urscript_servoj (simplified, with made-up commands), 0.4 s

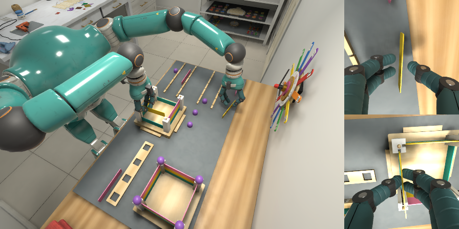R joints 135 46 -78 100 110 -88 -10, 453 18 142, 0 8 -100, -8 99 7, 0, tips 0 -6 145, 12 7 147, -12 8 146. L joints 126 59 -101 55 -70 71 13, 713 287 54, 19 -4 -98, 97 -14 19, 18, tips 0 18 145, 12 -17 146, -12 -17 147. Torso joints 344. Camera 774 -295 651, -34 51 -79, 85 52 -3
right: servoj([2.3475, 0.7976, -1.3542, 1.7409, 1.9161, -1.5277, -0.1814])
right: rq_move(255)
right: set_thumb([0.000, -0.006, 0.145])
right: set_index([0.012, 0.007, 0.147])
right: set_middle([-0.012, 0.008, 0.146])
left: servoj([2.1941, 1.0255, -1.7575, 0.9656, -1.2255, 1.2478, 0.2210])
left: rq_move(219)
left: set_thumb([0.000, 0.018, 0.145])
left: set_index([0.012, -0.017, 0.146])
left: set_middle([-0.012, -0.017, 0.147])
set_torso([0.344])

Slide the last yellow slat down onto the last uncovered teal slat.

right: servoj([2.3304, 0.7926, -1.3697, 1.7589, 1.8898, -1.5097, -0.1432])
right: set_thumb([0.000, 0.008, 0.138])
right: set_index([0.012, -0.008, 0.140])
right: set_middle([-0.012, -0.003, 0.141])
left: servoj([2.1582, 1.0039, -1.7550, 0.9364, -1.2283, 1.2199, 0.2107])
left: rq_move(244)
left: set_thumb([0.000, 0.012, 0.145])
left: set_index([0.012, -0.012, 0.146])
left: set_middle([-0.012, -0.009, 0.147])
